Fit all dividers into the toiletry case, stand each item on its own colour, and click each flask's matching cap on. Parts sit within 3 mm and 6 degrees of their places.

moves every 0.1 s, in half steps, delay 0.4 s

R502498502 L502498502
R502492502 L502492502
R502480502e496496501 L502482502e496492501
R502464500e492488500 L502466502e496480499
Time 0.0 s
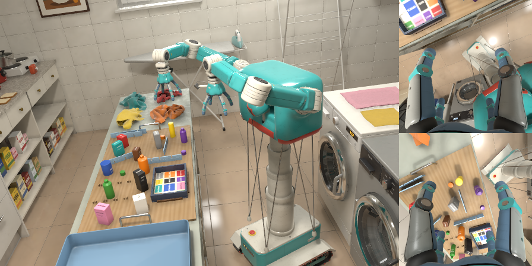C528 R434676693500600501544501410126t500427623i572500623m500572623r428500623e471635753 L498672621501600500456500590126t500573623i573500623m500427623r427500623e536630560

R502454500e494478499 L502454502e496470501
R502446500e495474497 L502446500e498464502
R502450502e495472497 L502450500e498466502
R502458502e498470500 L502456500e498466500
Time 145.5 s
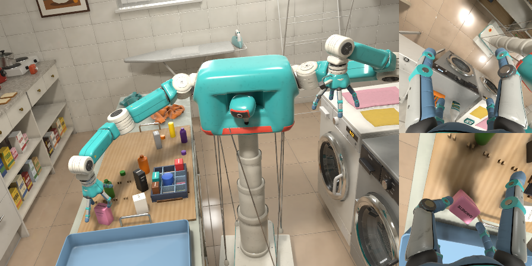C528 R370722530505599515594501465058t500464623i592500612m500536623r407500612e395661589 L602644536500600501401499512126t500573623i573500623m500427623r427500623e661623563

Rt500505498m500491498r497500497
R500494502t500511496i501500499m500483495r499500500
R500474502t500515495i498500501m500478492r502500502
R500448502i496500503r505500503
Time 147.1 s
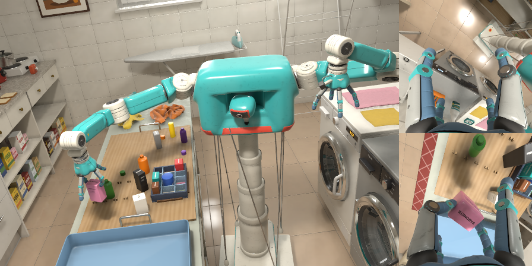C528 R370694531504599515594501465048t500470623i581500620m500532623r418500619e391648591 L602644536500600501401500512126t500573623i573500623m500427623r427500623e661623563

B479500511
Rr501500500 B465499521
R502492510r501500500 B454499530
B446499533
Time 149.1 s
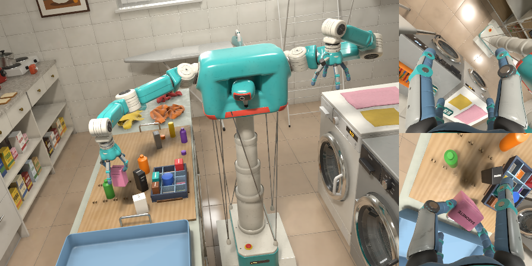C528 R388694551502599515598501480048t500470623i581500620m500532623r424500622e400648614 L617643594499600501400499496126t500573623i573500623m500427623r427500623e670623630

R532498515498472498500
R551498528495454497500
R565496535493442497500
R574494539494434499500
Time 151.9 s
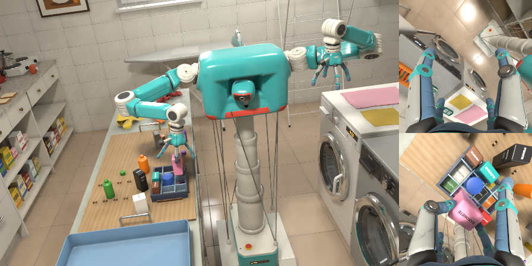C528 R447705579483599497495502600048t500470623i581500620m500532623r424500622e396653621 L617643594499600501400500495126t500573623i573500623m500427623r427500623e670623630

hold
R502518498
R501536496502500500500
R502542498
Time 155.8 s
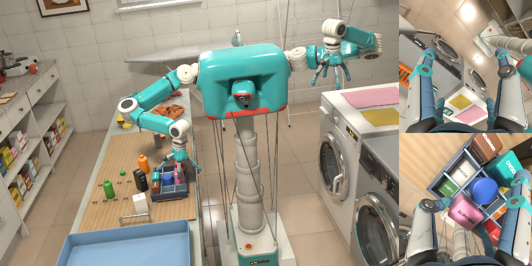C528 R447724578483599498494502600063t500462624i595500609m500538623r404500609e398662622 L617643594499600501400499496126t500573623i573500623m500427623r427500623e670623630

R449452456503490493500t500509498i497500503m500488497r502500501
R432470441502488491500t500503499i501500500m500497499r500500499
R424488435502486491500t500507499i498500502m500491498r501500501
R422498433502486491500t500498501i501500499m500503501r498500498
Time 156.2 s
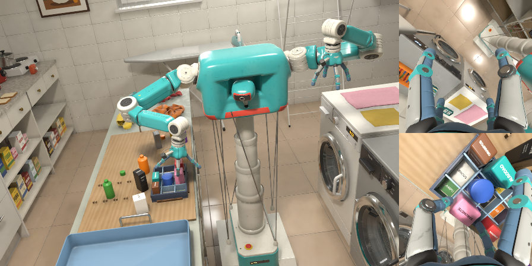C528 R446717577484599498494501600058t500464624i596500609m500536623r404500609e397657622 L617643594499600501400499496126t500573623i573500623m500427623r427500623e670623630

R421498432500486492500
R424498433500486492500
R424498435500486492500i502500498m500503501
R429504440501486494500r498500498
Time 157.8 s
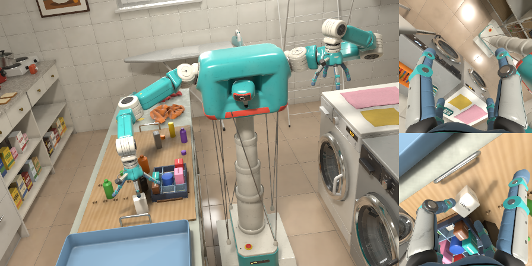C528 R407717542500600499470501595052t500468623i595500610m500533623r408500612e401656614 L617643594499600501400499495126t500573623i573500623m500427623r427500623e670623630

R500514502t500505500m500495500
R500502502t500505500m500495500
Rt500501500m500495500
Rt500503499i501500499m500494498
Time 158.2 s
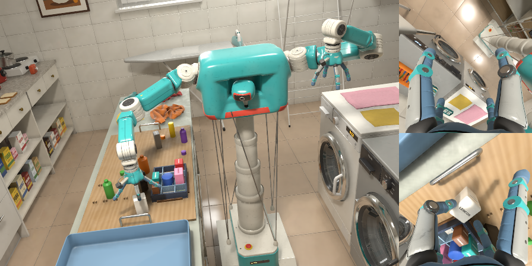C528 R406723542500600500470500595045t500471623i595500610m500529623r408500612e403660613 L617644594499600501400499496126t500573623i573500623m500427623r427500623e670623630

Rt500509497i499500501m500487495r498500499
Rt500514494i496500503m500481491r501500501
R500482502t500514493i494500504m500481491r504500503
R500458502t500515493i494500504m500480491r506500504
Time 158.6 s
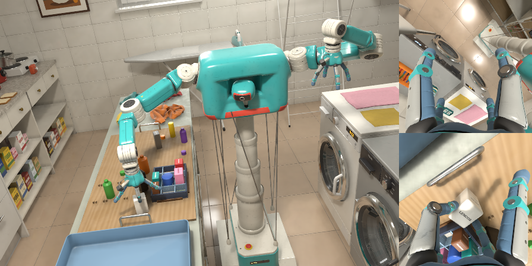C528 R406724542500600500470500595039t500474624i595500610m500527624r408500612e403660613 L617643594499600501400499496126t500573623i573500623m500427623r427500623e670623630

R505430505t500515494i494500504r505500504
R515408513500504500500i494500504r506500504
R530406526500508500500i494500503r506500504
R550420542500514500500t500514494i494500503r503500502
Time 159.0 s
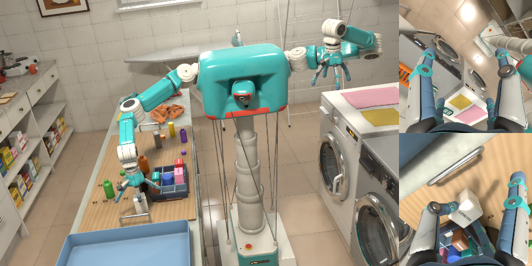C528 R407722542500600500470500595037t500475623i589500614m500525623r410500614e402658614 L617644594499600501400500496126t500573623i573500623m500427623r427500623e670623630

R566450555500518500500i494500503r503500501
R576476563500520500500
R577494563500522500500i496500502r502500501
R570506556500520498500i497500502r504500502
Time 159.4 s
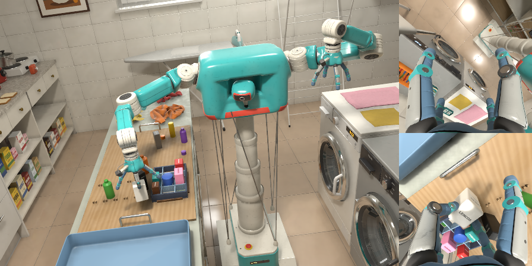C528 R412704546499600500474500597036t500475623i582500618m500525623r417500618e398649618 L617643594499600501400500496126t500573623i573500623m500427623r427500623e670623630

R552514542500514498500
R530520526500508500500
R516518515500504500500r503500501
hold
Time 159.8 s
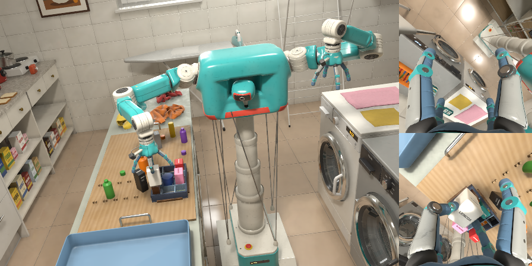C528 R428700559499600499489501599036t500475623i577500621m500525623r419500619e394648623 L617643594499600501400500496126t500573623i573500623m500427623r427500623e670623630

R502500502
hold
hold
R498516500502502500500
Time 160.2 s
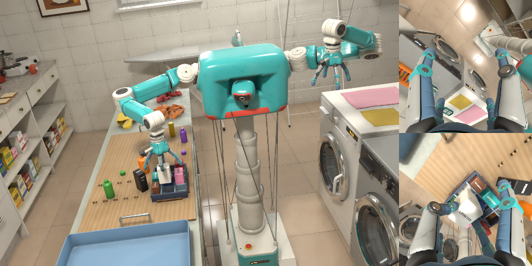C528 R434705564499600499495501600036t500475623i576500622m500525623r424500621e394649624 L617643594499600501400500496126t500573623i573500623m500427623r427500623e670623630

R498536500
R500540500
R500534502
R500518502
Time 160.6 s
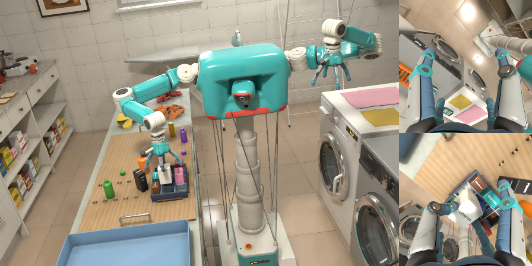C528 R434705563499600499495501600036t500475623i576500622m500525623r424500622e394650624 L617643594499600501400499496126t500573623i573500623m500427623r427500623e670623630

R500504502
hold
hold
R498502500
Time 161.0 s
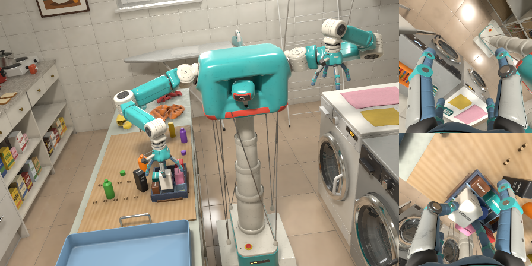C528 R434714563499600500496500600036t500475623i576500622m500525623r424500622e395654624 L617644594499600501400500496126t500573623i573500623m500427623r427500623e670623630

R498508500500500498500
R498514502
R500518502
R500524502
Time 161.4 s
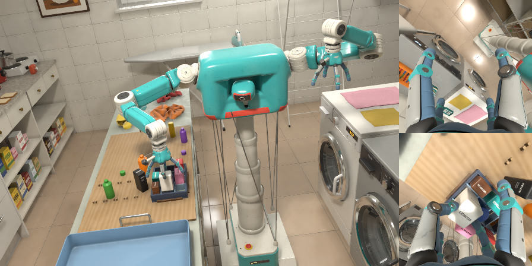C528 R434714563499600500496500600036t500475623i576500622m500525623r424500622e395654624 L617643594499600501400500496126t500573623i573500623m500427623r427500623e670623630

R500526502
R500524502498500500500
R500518502
R500508502
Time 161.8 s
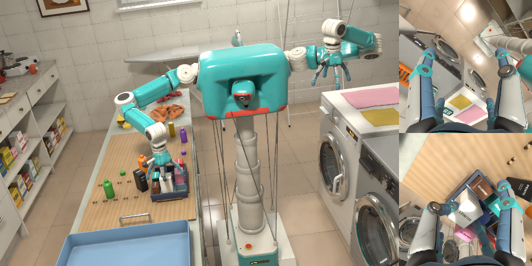C528 R434718563500600500495500600036t500475623i576500622m500525623r424500622e395656624 L617643594499600501400500496126t500573623i573500623m500427623r427500623e670623630

hold
hold
Rt500511496m500485494
Rt500504499m500495499
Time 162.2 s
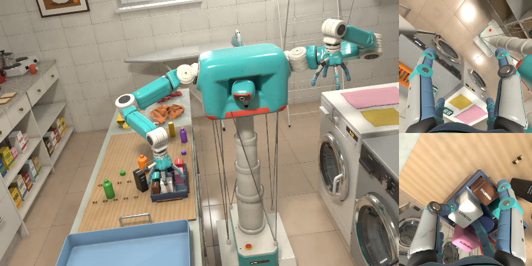C528 R434723563500600499495501600036t500475623i576500622m500525623r424500622e396658624 L617643594499600501400500496126t500573623i573500623m500427623r427500623e670623630

Rt500499500m500501500
Rt500498500m500502500
Rt500497500m500503500
hold
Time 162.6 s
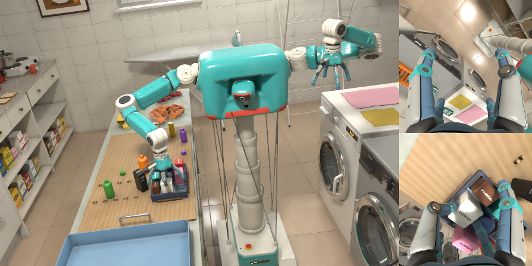C528 R434723563500600499495501600037t500475623i576500622m500525623r424500622e396658624 L617643594499600501400499496126t500573623i573500623m500427623r427500623e670623630

Ri501500499r499500499
Rt500499500i511500494m500501500r490500495
Rt500499500i514500492m500501500r486500492
Rt500499500r488500493
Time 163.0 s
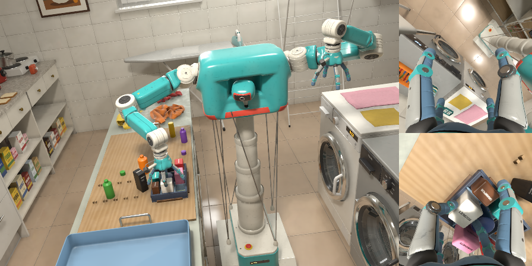C528 R434723563500600499495501600043t500472623i576500622m500528623r424500622e396658624 L617643594499600501400499496126t500573623i573500623m500427623r427500623e670623630

Ri510500493r490500493
Ri508500494r492500494
R500494500i506500495r494500495
R500476500r496500497
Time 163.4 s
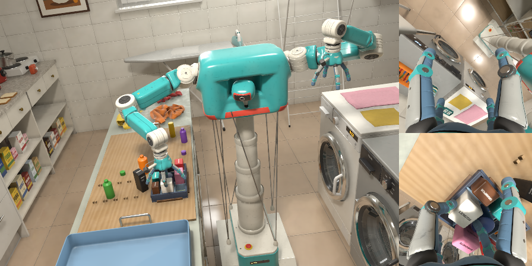C528 R434723563500600499495501600046t500471623i586500616m500530623r414500616e396658624 L617643594499600501400499496126t500573623i573500623m500427623r427500623e670623630

R500458502
R500456502
R500464502i501500499
R500478500
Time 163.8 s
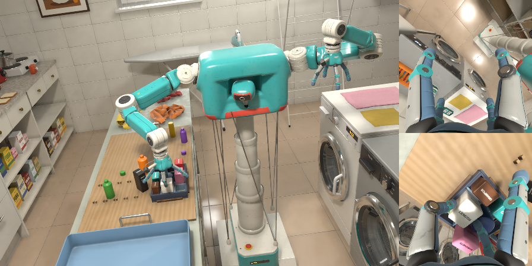C528 R434723563500600499495501600046t500470623i595500610m500530623r405500610e395657624 L617643594499600501400500496126t500573623i573500623m500427623r427500623e670623630

R498490500
hold
Ri502500498
Rt500499500m500501500
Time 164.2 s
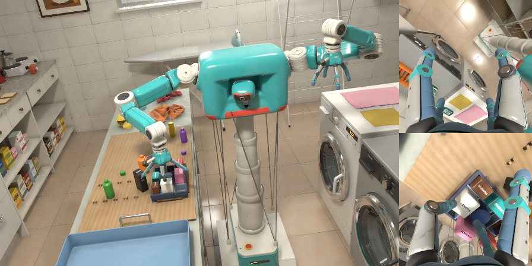C528 R434715563500600499495501600046t500470623i595500609m500530623r404500609e395654624 L617643594499600501400500496126t500573623i573500623m500427623r427500623e670623630

Rt500493502i499500501m500506502r503500503
Rt500480504i491500507m500520504r511500508
R500498502t500470502i483500511m500533502r518500512
Rt500466497i480500511m500535497r519500511
Rt500477496i486500507r514500507
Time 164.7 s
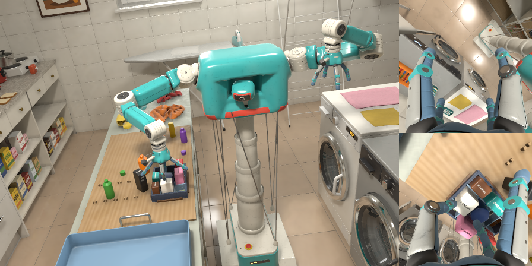C528 R434714563500600499495501600048t500470623i595500610m500530623r404500609e395654624 L617643594499600501400499496126t500573623i573500623m500427623r427500623e670623630

Rt500488497
Rm500505499
hold
R497496503m500501500
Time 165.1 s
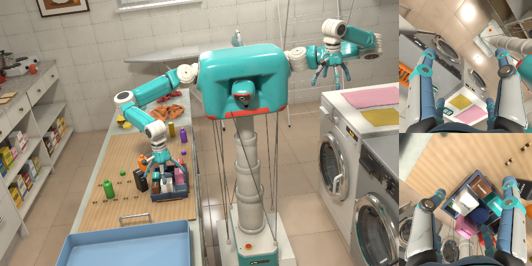C528 R434714563500600499495501600116t500435625i577500621m500564626r422500621e395654624 L617643594499600501400499496126t500573623i573500623m500427623r427500623e670623630

R482488504
R461482507500498500500t500505500i495500500m500496500r505500500
R435482510t500512500i487500500m500488500r513500500
R413486513500498500500t500512500i488500500m500489500r512500500
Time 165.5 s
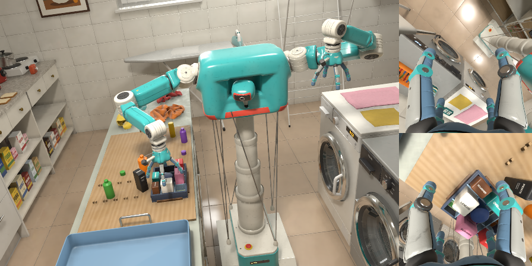C528 R434714563500600499495501600126t500428623i573500623m500573623r427500623e394654624 L617643594499600501400499496126t500573623i573500623m500427623r427500623e670623630

R405492515500498500500t500509500i489500500m500490500r511500500
R403494514500498500500t500506500i489500500m500490500r511500500
R403496514500498500500t500505500i488500500m500490500r512500500
R403496514500496502500t500505500i489500500m500490500r512500500
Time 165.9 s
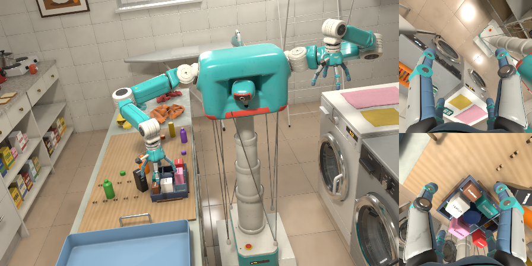C528 R423711565500600499494501600115t500436624i564500623m500564624r436500623e391648631 L617643594499600501400499496126t500573623i573500623m500427623r427500623e670623630

R403498515t500506500i488500500m500490500r512500500
R403498515t500507500i488500500m500489500r512500500
R403498515500498500500t500508500i488500500m500489500r512500500
R407500515t500509500i488500500m500488500r512500500
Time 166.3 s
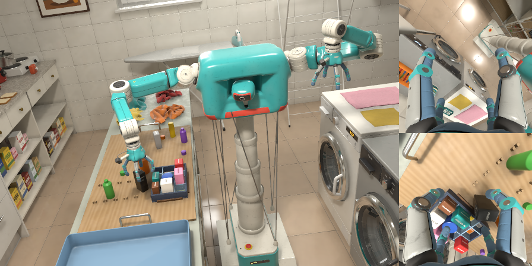C528 R402711568500600500493500600094t500445624i551500623m500552624r450500623e388643638 L617643594499600501400499496126t500573623i573500623m500427623r427500623e670623630

R417502512498498502500t500508500i488500500m500488500r512500500
R428504510498498502500t500511500i487500500m500487500r513500500
R447506510500498500500t500512500i489500500m500487500r508500500
R469508507t500513499i494500499m500493499r506500499
